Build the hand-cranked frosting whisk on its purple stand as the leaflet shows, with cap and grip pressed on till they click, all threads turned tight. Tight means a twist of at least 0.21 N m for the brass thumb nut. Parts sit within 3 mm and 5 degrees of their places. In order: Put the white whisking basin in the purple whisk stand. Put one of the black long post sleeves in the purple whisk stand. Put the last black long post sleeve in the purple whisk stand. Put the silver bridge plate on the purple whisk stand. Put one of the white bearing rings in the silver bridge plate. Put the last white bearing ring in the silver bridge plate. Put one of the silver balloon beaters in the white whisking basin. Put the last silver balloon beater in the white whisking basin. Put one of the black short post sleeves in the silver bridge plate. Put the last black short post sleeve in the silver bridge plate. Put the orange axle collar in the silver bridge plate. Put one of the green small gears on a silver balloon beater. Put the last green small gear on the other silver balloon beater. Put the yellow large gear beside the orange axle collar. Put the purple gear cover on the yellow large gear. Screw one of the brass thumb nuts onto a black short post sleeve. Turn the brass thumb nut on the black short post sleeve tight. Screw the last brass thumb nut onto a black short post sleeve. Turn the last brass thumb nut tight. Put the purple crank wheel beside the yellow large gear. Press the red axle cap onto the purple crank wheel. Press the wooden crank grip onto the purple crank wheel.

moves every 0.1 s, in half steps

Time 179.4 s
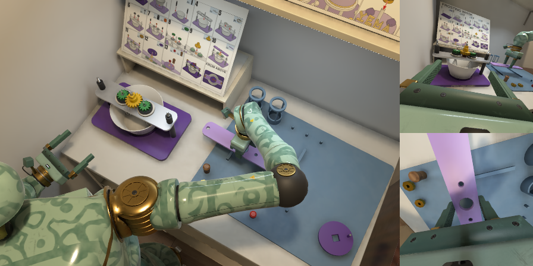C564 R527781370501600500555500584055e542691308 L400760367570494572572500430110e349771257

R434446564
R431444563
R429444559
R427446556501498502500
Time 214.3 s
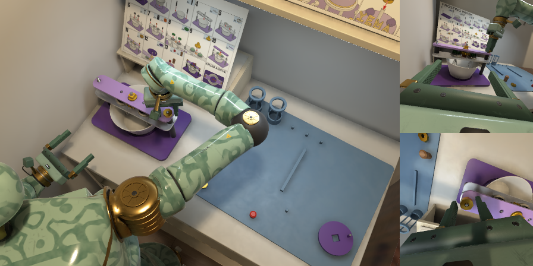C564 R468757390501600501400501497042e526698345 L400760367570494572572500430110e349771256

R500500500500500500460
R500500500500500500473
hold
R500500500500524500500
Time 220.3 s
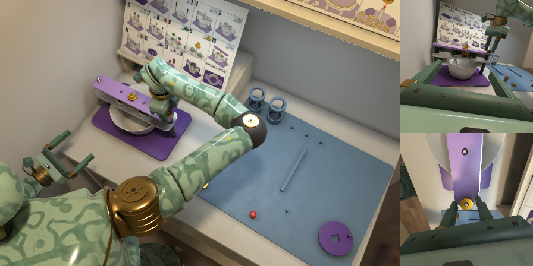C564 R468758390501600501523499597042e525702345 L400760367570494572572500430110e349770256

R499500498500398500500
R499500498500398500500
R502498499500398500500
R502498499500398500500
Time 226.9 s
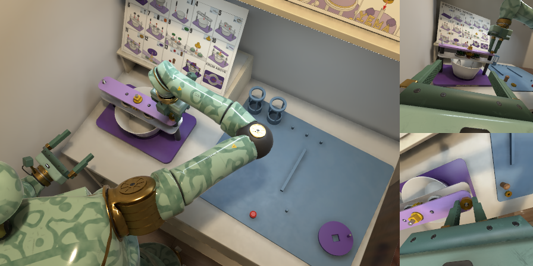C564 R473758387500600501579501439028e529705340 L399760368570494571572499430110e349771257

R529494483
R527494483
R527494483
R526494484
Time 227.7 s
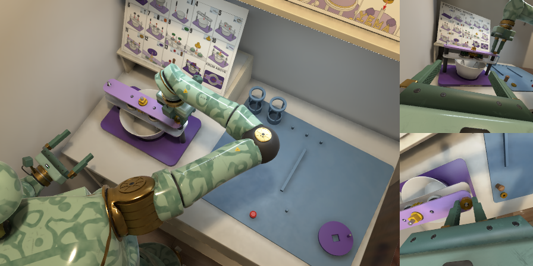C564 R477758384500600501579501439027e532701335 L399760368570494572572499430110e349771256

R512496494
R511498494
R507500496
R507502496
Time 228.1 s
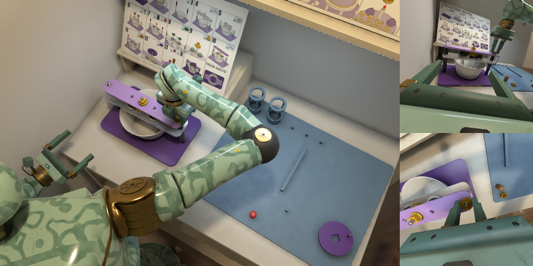C564 R477758384500600501579501439027e532702336 L399760367570494571572499430110e349770257

R507502496
hold
hold
R507502496499500498513
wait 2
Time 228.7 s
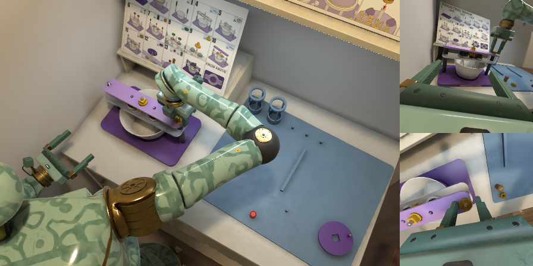C564 R478758384500600501579500439040e532702335 L400760367570494571572500430110e349771257

hold
R499488498
R501468497500494500500
R515460485500484500500
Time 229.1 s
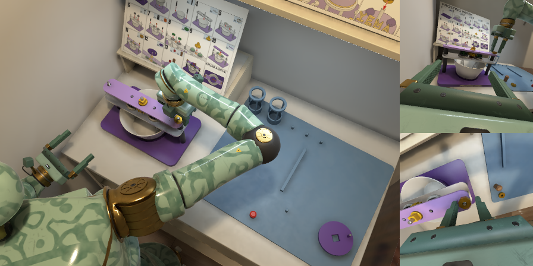C564 R478755384501600501580500440040e532701335 L400760367570494571572500430110e349771256

R537466467500474500500
R552490453500468500500
R555524445500466500500
R546552440500466500504
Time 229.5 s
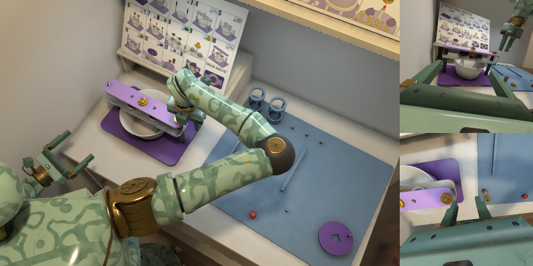C564 R488754375501600501592500460040e538690323 L400760367570494571572500430110e349771257

R537568440500464500500
R530576440500464500500e505478466
R521578437498466501500
R514576436500466500500
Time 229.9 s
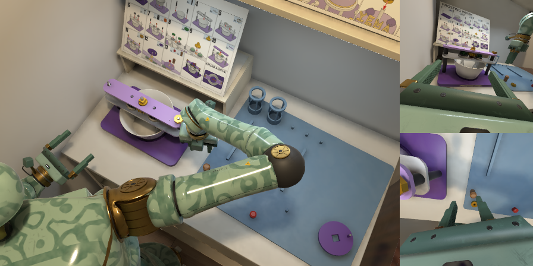C564 R495770361500600501599500486044e540683315 L400760367570494571572500430110e349771257

R508576433500468500500
R501568436500470500500
R498558445500472500500
R498546456500476500500
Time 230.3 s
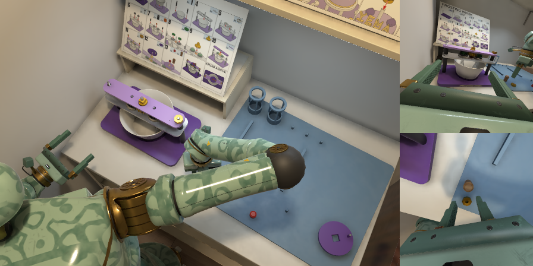C564 R496786348500600501599500510044e540684315 L400760367570494571572500430110e349771257

R498534470500482500500
R497520481500490500500
hold
hold
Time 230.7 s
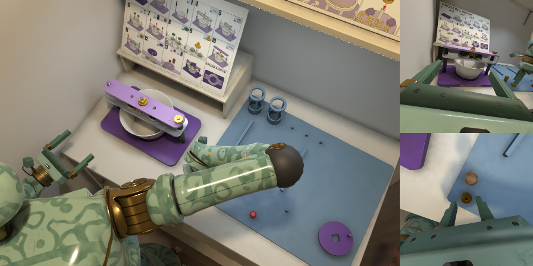C564 R495791343500600501598500519044e540686316 L400760367570494571572500430110e349771256

hold
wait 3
R501500502
hold
R500498500
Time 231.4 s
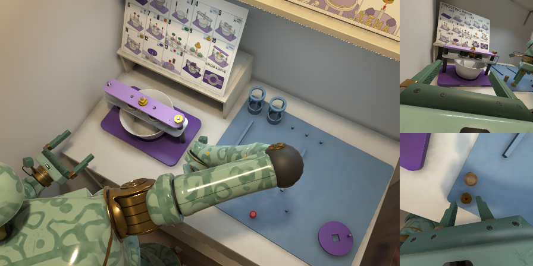C564 R495791343500600501598500519044e540686316 L400760367570494572572500430110e349771256

hold
R499502498
R499516498500498500500
R499530498500496500500
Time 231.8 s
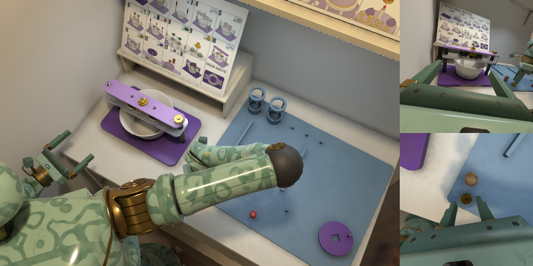C564 R495792343500600501598500520044e540687317 L400760367570494572572500430110e349771256

R499530498
R500524500
R500512500
hold
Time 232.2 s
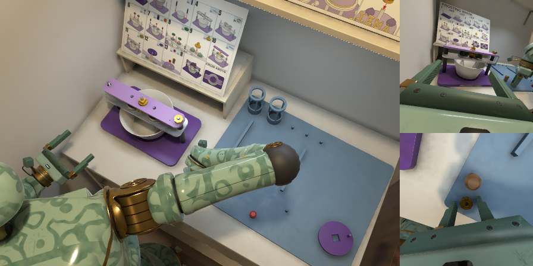C564 R495798343500600501598500521044e539691319 L400760367570494572572500430110e349771256

hold
R499500498499500498460
R500500500500500500460
R500500500500500500460
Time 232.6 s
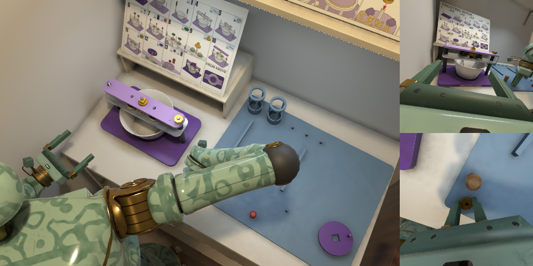C564 R495798343500600501598500521027e539691319 L400760367570494572572500430110e349771256

R502498499500500500490
R499494498500500500490
R496476502500498500490
R490454507500496500500
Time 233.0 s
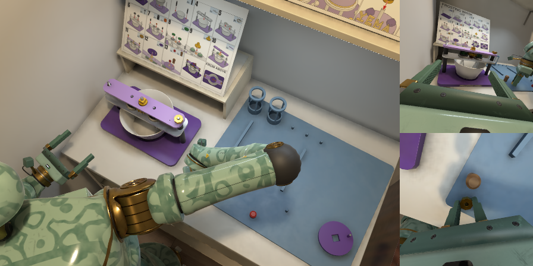C564 R495794344500600500598500522027e539689319 L400760367570494571572500430110e349771256

R469438518500494500500
R447432532500494500500
R434434543500492500500
R426440549498492501500
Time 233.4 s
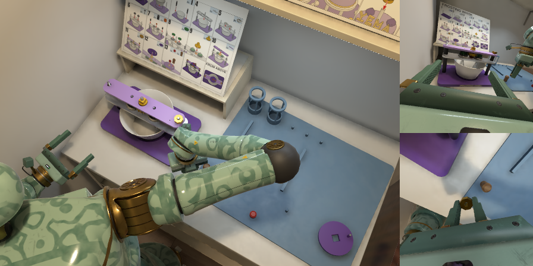C564 R483780351501600501596499527027e539689320 L400760367570494572572500430110e349771256

R422446554498492501500
R419450558500492500500
R421454561500492500500
R422456563500492500500
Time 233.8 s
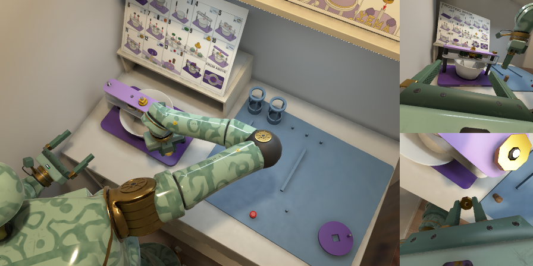C564 R466769364500600500595500532027e533703333 L400760367570494572572500430110e349771256

R423456565503490501500e440540580
R424454566503490501500e435526579
R428454569500492500500e430514577
R429458571500492500500 Le506500499
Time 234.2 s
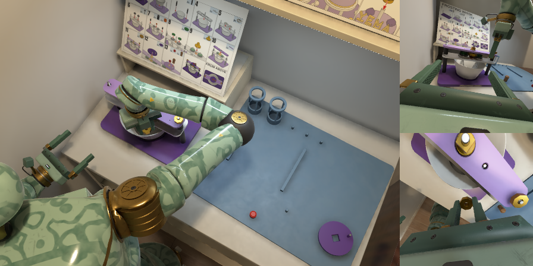C564 R450759379500600500592500539027e519709351 L400760367570494572572500430110e349771256

R429462573502492499500
R433464575502492499500
R433470580503492501500
R434476581501492502500
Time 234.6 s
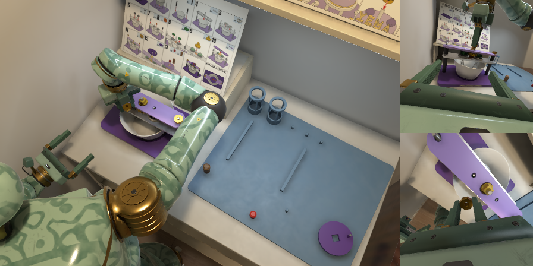C564 R434752396501600500590499544027e501707365 L400760367570494572572500430110e350771256

R436480585501492502500
R437484587503492501500
R441492582503494501500
R450500573503494501500
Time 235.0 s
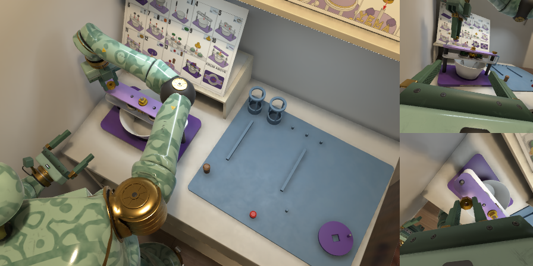C564 R421749415501600499587500549027e482703373 L399760367570494572572500430110e350771256

R466510551
R483516532503498501500
R494514514503498501500
hold
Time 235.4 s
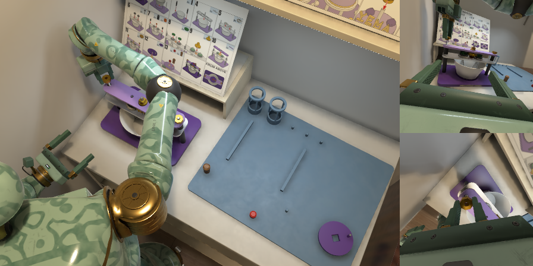C564 R417752421501600501586499551027e472702374 L400760367570494572572500430110e350771256

hold
hold
hold
R502506499
R502510499
